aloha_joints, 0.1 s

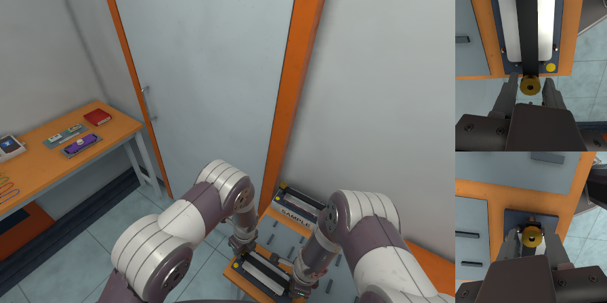R joints 4 1 90 90 84 0 16, 256 -204 73, 0 0 -100, -97 24 0, 38. L joints -36 46 32 88 0 14 -101, 366 -32 72, 0 0 -100, -69 73 0, 38. Torso joints 875. Base. Camera 24 3 901, 72 4 -69, 5 -100 0
[-0.625, 0.809, 0.562, 1.528, 0.000, 0.240, -1.758, 0.41, 0.072, 0.012, 1.564, 1.566, 1.459, -0.001, 0.286, 0.41, 0.875, 0.000, 0.000, 0.000]

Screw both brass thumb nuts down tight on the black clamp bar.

[-0.627, 0.809, 0.563, 1.525, -0.001, 0.244, -1.292, 0.41, 0.066, 0.013, 1.561, 1.569, 1.219, 0.000, 0.069, 0.41, 0.875, 0.000, 0.000, 0.000]
